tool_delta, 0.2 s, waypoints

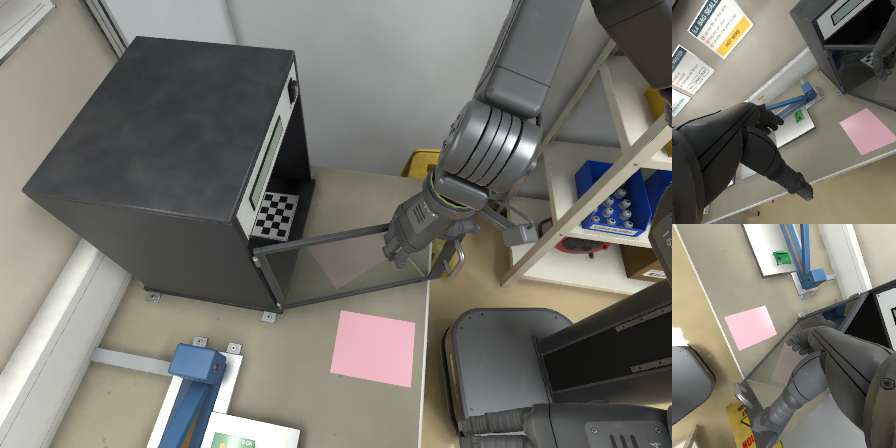R 128 459 231, 43 88 19, -86 46 -22, 81, tips 13 -17 100, 18 95 100, 3 96 102, -10 96 99, -23 92 83. L 153 355 3, 0 100 0, 100 0 0, 81, tips 13 10 103, 18 -89 104, 3 -89 105, -11 -90 102, -24 -88 86. Camera 728, -2 86 50, 100 2 0

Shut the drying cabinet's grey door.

R445500511494498509500t500499499i500501500m500500500r500500499l499502498 L500500500500500500500
